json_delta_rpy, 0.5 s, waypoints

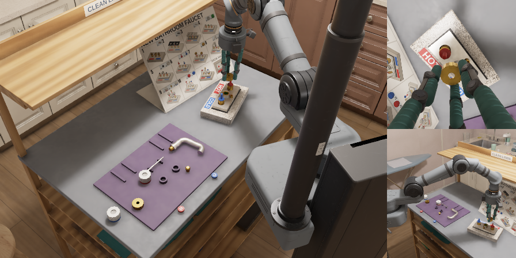R 690 -2 134, -1 1 -100, -62 -79 0, 34. Base. Camera -472 540 1072, 68 -23 -70, -32 -95 0

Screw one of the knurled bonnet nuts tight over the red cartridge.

{"arm": {"position": {"x": 17.2, "y": -17.9, "z": -6.0}, "rotation": {"roll": -0.2, "pitch": -0.7, "yaw": 1.1}, "grip": 0.17}, "base": {"forward": 0.1, "left": 0.0, "turn_left": 0.0}}
